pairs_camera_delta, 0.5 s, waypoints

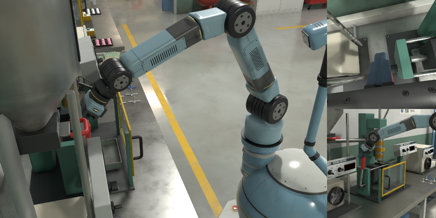R -287 59 1139, -62 74 26, -25 -50 83, 0. Camera 1779, -1 -85 -52

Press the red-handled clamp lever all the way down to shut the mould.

position x=+84 y=+11 z=+32 rotation rx=+0.5 ry=+0.5 rz=-0.9 grip=+1
